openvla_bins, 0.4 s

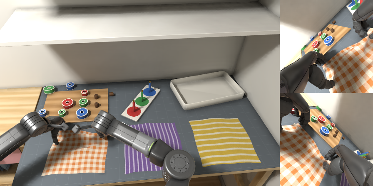R -172 190 1032, 0 75 66, -27 -63 72, 4, tips 16 44 121, 20 57 124, 4 68 124, -12 61 121, -28 90 109. L -360 189 1031, -1 74 67, -7 67 -74, 66, tips 15 -6 125, 21 -88 126, 3 -87 126, -12 -88 122, -27 -86 110. Base. Camera 855, 1 -74 -67

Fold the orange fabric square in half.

128 128 128 128 128 128 0 128 128 128 128 128 128 128 128 128 128 128 128 128 128 128 129 131 130 128 128 128 176 128 128 128 128 128 128 128 128 128 128 128 128 128 128 128 128 128 128
